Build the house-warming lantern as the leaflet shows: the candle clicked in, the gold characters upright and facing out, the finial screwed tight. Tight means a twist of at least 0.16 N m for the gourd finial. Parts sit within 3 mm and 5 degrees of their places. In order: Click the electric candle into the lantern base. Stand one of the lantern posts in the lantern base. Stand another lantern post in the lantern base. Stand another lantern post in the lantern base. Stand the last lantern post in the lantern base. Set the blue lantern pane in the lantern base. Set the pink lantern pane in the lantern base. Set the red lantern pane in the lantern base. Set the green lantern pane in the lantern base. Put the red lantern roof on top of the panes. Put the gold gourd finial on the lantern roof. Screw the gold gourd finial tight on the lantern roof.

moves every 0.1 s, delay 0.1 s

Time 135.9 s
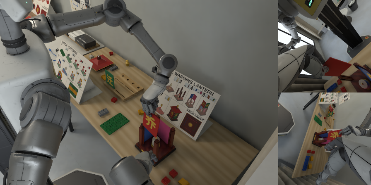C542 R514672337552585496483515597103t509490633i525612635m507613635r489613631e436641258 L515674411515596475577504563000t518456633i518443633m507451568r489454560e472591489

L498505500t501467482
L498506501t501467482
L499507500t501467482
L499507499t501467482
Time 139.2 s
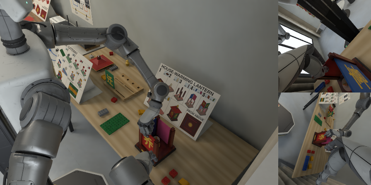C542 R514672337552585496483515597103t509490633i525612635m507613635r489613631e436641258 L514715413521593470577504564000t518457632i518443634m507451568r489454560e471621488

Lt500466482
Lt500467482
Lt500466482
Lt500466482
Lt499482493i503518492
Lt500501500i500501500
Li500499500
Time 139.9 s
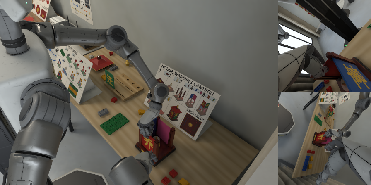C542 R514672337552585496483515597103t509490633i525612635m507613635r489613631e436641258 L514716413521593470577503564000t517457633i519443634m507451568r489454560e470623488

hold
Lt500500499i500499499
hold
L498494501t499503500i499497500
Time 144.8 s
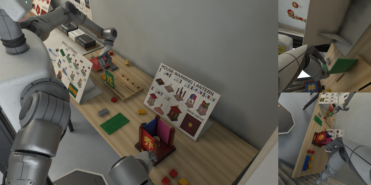C542 R514672338552585496483515597103t509490633i525612635m507613635r489613631e436641258 L449711550538582457575500566013t515470634i516428636m507453580r489456571e399616546

L500522499501499499500
L500523499
L499517499t500498500i500502500
L499513499500500500500t501495500i500505500
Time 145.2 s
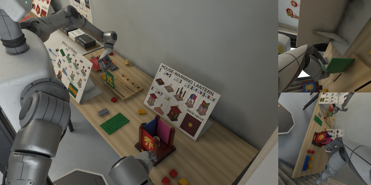C542 R514672338552585496483515597103t509490633i525612635m507613635r489613631e436641258 L449719550539582457575499566013t515470634i516428636m507453580r489456571e401623545

L499510499i500505500
L499506499t500495499i500505499
Lt501486496i502514496m500500498r500500498
Lt500499500i500502500m500500501r500500501
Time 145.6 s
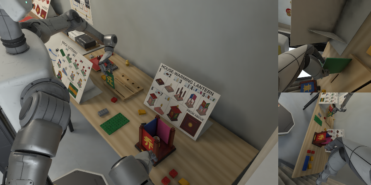C542 R513672338552585496483515597103t509490633i525612635m507613635r489613631e436641258 L449723550538582457575500566006t516465634i517433635m507453580r489456571e402626544

Lt500494498i501507498m500500499r500500499
Lt501485494i503515493m500500497r500500498
Lt503469485i506531484r500500497
Lt504467483i507531482m500500497r500500497
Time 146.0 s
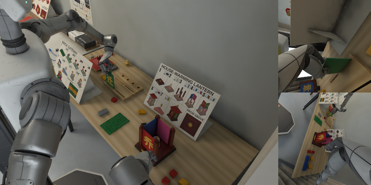C542 R513672338552585496483515597103t509490633i525612635m507613635r489613631e436641258 L449723550538582457575500566000t517457632i518442633m507453577r489456569e402626544

Lt503469484i506530483m500500497r500500497
Lt503468483i506530482m500500497r500500497
Lt504468483m500500497r500500497
Lt504468483m500500497r500499497
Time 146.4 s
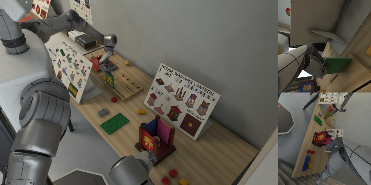C542 R513672338552585496483515597103t509490633i525612635m507613635r489613631e436641258 L449723550538582457575500566000t518456632i518443633m507453573r489456565e402626544

Lt503468483m500500497r500499497
L499497500t503468483m500500497r500499497
L499489500t503468483m500500497r500499498
L499479499t503468483m500499497r500499498
L500469497500497500500t503468483r500499499e492472507
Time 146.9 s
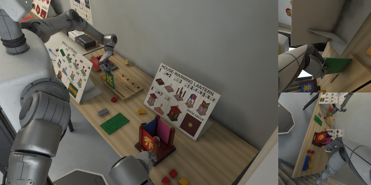C542 R514672338552585496483515597103t509490633i525612635m507613635r489613631e436641258 L449721550538582457575500566000t518456632i518443633m507453570r489455561e401625544

L501462495500494500500t503468483r500499499
L504456489500491501500t503468483
L509452482499489501500t503468483
L515453473499487501500t503468483
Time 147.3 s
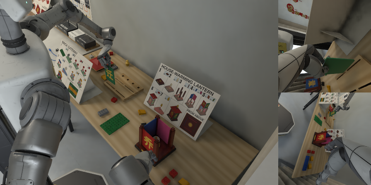C542 R513672338552585496483515597103t509490633i525612635m507613635r489613631e436641258 L451704547542583462568500574000t518456632i518443633m507452568r489454560e392607548

L519457466499487501500t503468483
L522461461499487500500t503468483
L524466458499486500500t503468483e490478499
L526471455499486500500t503468483e495479498
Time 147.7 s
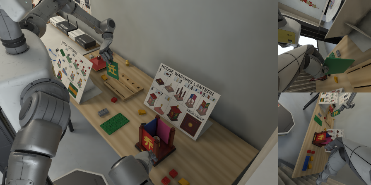C542 R513672338552585496483515597103t509490633i525612635m507613635r489613631e436641258 L459687534547583471552500585000t518456632i518443633m507452568r489454560e385595548

L527474453498486500500t503468483
L527477451498486500500t504468483
L528480451499486500500t504468483
L528482451499486500500t504468483
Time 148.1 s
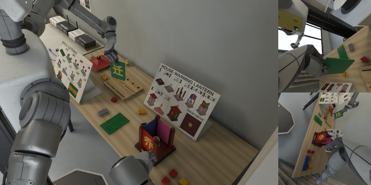C542 R514672337552585496483515597103t509490633i525612635m507613635r489613631e436641258 L470679517551584479536501593000t518456632i518443633m507452568r489454560e385590547

L529484450498486500500t504468483
L529486450498487500500t504468483e522495498
L529487450499487500500t504468483e529493496
L529489449499486500500t504468483e534492494
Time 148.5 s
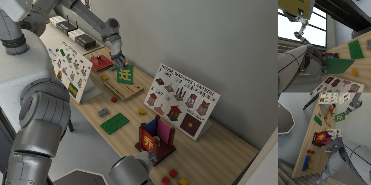C542 R513672337552585496483515597103t509490633i525612635m507613635r489613631e436641258 L482672497553584489517502599000t518456632i518443633m507452568r489454560e391587546

L529491448499486500500t504468483
L529491448499486500500t504468483
L529492449499486499500t504468483
L529494449499486499500t504468483
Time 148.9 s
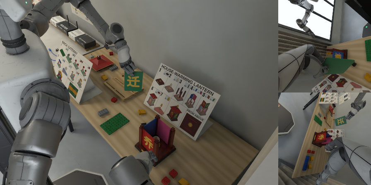C542 R514672337552585496483515597103t509490633i525612635m507613635r489613631e436641258 L497668474553585500494503600000t518456632i518443633m507452568r489454560e413582541

L529495449499486499500t504468483
L530496449499486500500t504468483
L530497448499486500500t504469483
L530499448499486499500t504469483
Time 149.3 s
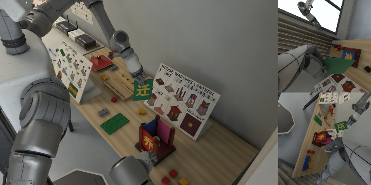C542 R514672337552585496483515597103t509490633i525612635m507613635r489613631e436641258 L508667456551585509477504597000t518456632i518443633m507452568r489454560e430578532

L529500449499487499500t504468483
L529501450499487499500t504468483e550499450
L529503450499486499500t504468483e547499446
L527504453499487499500t504468483
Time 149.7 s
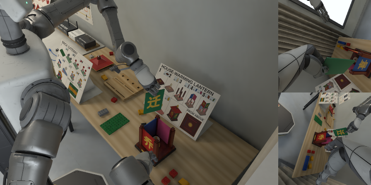C542 R514672337552585496483515597103t509490633i525612635m507613635r489613631e436641258 L521667436548586518458505591000t518456632i518443633m507452568r489454560e452576514

L524506457499489499500t504469483
L520507464500490499500t504469483
L516509472500492499500t504469483e522510462
L510509481499494499500t504468483e515510474
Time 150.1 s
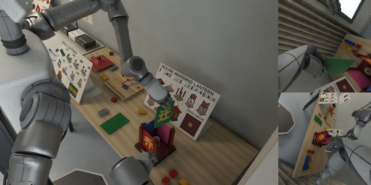C542 R514672337552585496483515597103t509490633i525612635m507613635r489613631e436641258 L533670417544586526442505581000t518456632i518443633m507452568r489454560e468578490

L506509488499496499500t504468483
L502506494t504469483
L500502498500499499500t504469483
Lt504469483
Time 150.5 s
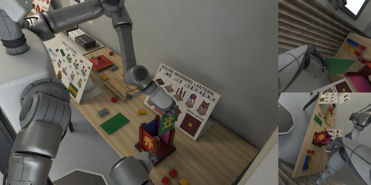C542 R514672337552585496483515597103t509490633i525612635m507613635r489613631e436641258 L536674412543586527438506578000t518456632i518443633m507452568r489454560e471581486

L498499500t504468483
Lt504468483
Lt504469483
Lt504469483
Lt504469483
L498499501t504468483
Lt504468483
Lt504469483
Lt504469483
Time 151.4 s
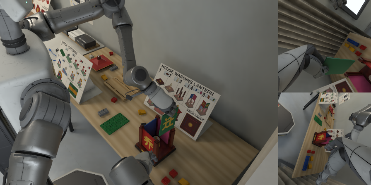C542 R514672337552585496483515597103t509490633i525612635m507613635r489613631e436641258 L536674413543586528438506578000t518456632i518443633m507452568r489454560e471581486

Lt504469483
Lt504468483
L497500501500499500500t504468483
L496501501500497501500t504469483
L496503500500496501500t504469483
L498503500t504469483
L498504500t504469483
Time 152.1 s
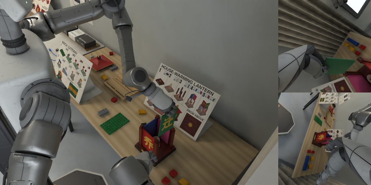C542 R514672337552585496483515597103t509490633i525612635m507613635r489613631e436641258 L535675413541586529435505576000t518456632i518443633m507452568r489454560e471582485

L498505500t504469483
L499507500t504469483
L499507501t504469483
L499507501t504469483
